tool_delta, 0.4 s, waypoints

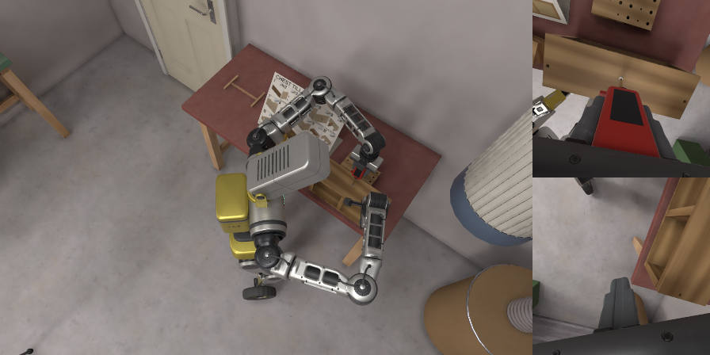R 348 1298 430, 0 100 0, 15 0 99, 0. L 356 1259 635, 0 100 1, 79 1 -61, 42. Base. Camera 1580, -2 90 43, 100 2 0

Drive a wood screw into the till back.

R498500501500500500500 L501501517500499501490 B500500500
